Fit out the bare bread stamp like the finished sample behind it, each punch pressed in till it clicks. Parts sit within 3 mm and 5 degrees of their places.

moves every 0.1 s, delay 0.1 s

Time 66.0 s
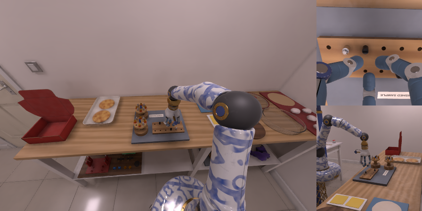C542 R521646370500600501408499540019t500482646i515509647m485509647e543547300

R524515503501487499500
R511508501
R503502500500498500500
hold
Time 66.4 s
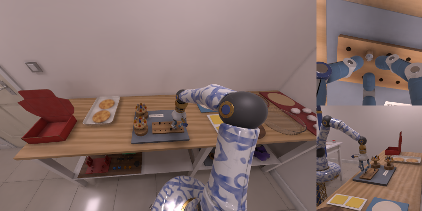C542 R530651370500600501403500526019t500482646i515509647m485508647e548548301

R500500500
R500501500500500499500
R500508500
R500515501
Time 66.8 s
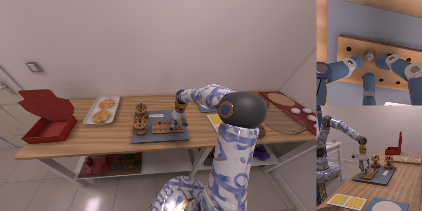C542 R530651371500600501403500526019t500482646i515509647m485508647e548548302

R500517501
R500515501t500502500i498498500m502499500
R500511500t500504500i496497500m504498500
R500506500t500504500i496497500m504498500
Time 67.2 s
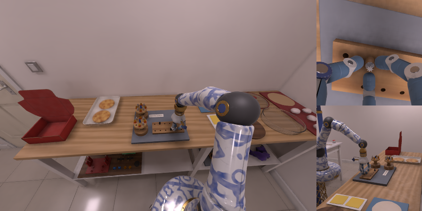C542 R530658371501600501403500526017t500483646i514509647m486508647e548551305

Rt500504500i495497500m505498500
Rt500504500i495497500m505497500
Rt500499500i499500500m505497500
R500499500t500503498i494497496m505497497
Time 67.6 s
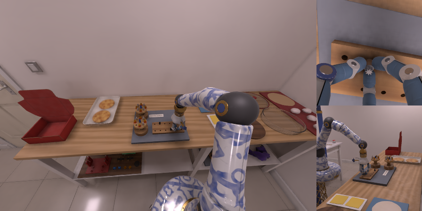C542 R530659371501600501403500526010t500486647i511506648m490506648e548551306

R500493500t500507496i489494493m509495493
R499484499500499500500t500508496
R493477499500495500500
R484473499500490500500i491494495
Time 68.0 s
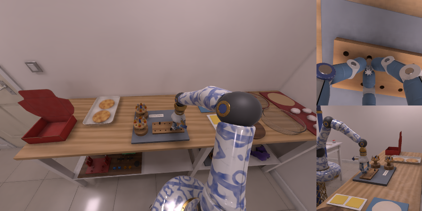C542 R530655371501600501403500525008t500487646i510506646m490505646e548550304

R472471498500487500500
R463471496500487500500
R459473496500487500500
R456475496500487500500
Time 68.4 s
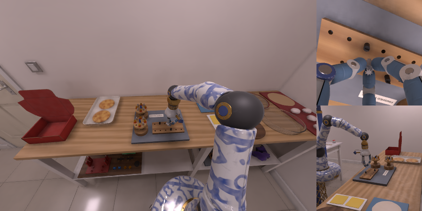C542 R515641370501600501400500504008t500487646i510506646m490505646e543547300

R455478496499487500500
R454481496499488500500
R454483497500488500500
R453485496500487501500
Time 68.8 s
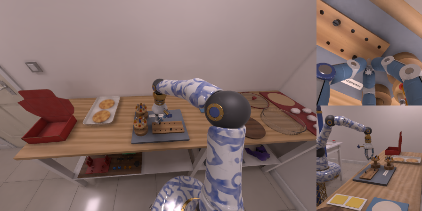C542 R497633368501600501401501487008t500487646i510506646m490505646e538547301

R452489496500487501500
R451492496500487500500
R451497496500487500500
R453502496500488501500
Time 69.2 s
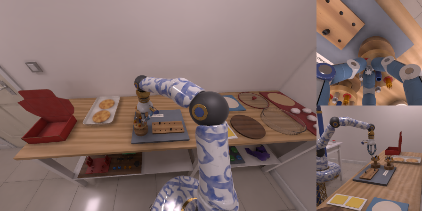C542 R476629367501600501405501468008t500487646i510506646m490505646e530551306

R463507497500488501500
R474509498500488500500t500508497i490493494m510495495
R487506499501492500500t500507497i491493495m509496496
hold
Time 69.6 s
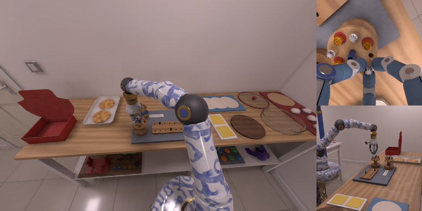C542 R462632366501600500412501452008t500487646i510506646m490505646e521557311

hold
hold
R501506500t500509496i488492493m511494494
R501513500t500514493i482489488m517491489
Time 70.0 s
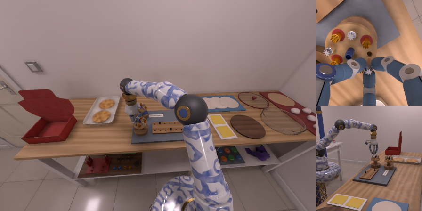C542 R461632366500600501413501451008t500487646i511506647m490506646e521557311

R501514500t500515491i480488486m519489487
R500511500
R500510500t500515492i480487486
R500510500
